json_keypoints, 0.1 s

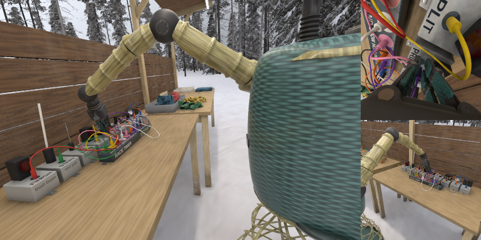R 934 -217 104, 11 -45 -89, 97 24 -1, 12. Base. Camera 251 591 368, 28 -92 -26, -96 -26 -9
{"arm": {"points": [920.7, -162.8, 210.1, 917.8, -221.0, 104.0, 949.2, -213.1, 103.7]}, "base": [0.0, 0.0, 0.000]}

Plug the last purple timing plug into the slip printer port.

{"arm": {"points": [920.8, -165.9, 208.2, 924.0, -219.6, 100.5, 943.4, -214.7, 100.5]}}
